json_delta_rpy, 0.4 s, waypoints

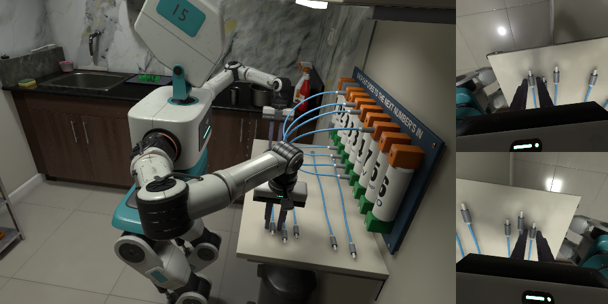R 392 -235 16, 0 21 -98, -100 2 0, 23. L 395 257 16, 0 -21 -98, 100 0 0, 23. Base. Camera 326 -859 582, -10 87 -48, 99 14 4

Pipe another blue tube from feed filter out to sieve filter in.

{"right": {"position": {"x": -49.2, "y": 4.7, "z": 0.4}, "rotation": {"roll": -25.3, "pitch": 0.8, "yaw": 0.9}, "grip": 0.13}, "left": {"position": {"x": -49.0, "y": -3.0, "z": -0.4}, "rotation": {"roll": 25.5, "pitch": -0.1, "yaw": 0.0}, "grip": 0.13}, "base": {"forward": -0.2, "left": 0.0, "turn_left": 0.0}}
